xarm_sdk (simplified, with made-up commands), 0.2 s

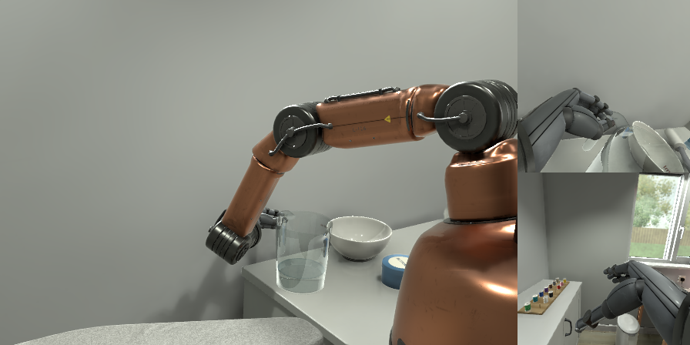R 479 71 1178, 49 66 -57, 87 -34 35, 81, tips 13 -10 103, 18 89 104, 3 90 105, -11 90 102. L 25 689 915, 98 -6 -17, -6 -100 3, 3, tips 13 -34 102, 19 -49 104, 4 -50 104, -10 -50 102. Camera -982 -736 1632, 52 79 -33, 84 -54 4
right.set_servo_cartesian([479.3, 71.4, 1178.5, 148.1, -47.9, 93.8])
right.set_gripper_position(850)
right.move_thumb(12.5, -10.3, 103.3)
right.move_index(17.8, 89.0, 104.3)
right.move_middle(3.3, 89.6, 105.3)
right.move_ring(-10.6, 89.9, 102.2)
left.set_servo_cartesian([25.2, 688.9, 914.9, 169.6, -80.2, 7.0])
left.set_gripper_position(32)
left.move_thumb(12.6, -33.8, 102.4)
left.move_index(18.5, -48.6, 103.9)
left.move_middle(3.5, -50.2, 103.9)
left.move_ring(-10.1, -50.1, 102.1)

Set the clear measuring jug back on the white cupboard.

left.set_servo_cartesian([25.2, 689.1, 915.1, 168.4, -80.2, 8.2])
left.set_gripper_position(0)
left.move_thumb(18.7, -66.9, 79.5)
left.move_index(16.1, -27.9, 92.9)
left.move_middle(3.9, -39.3, 99.1)
left.move_ring(-9.4, -43.3, 99.3)
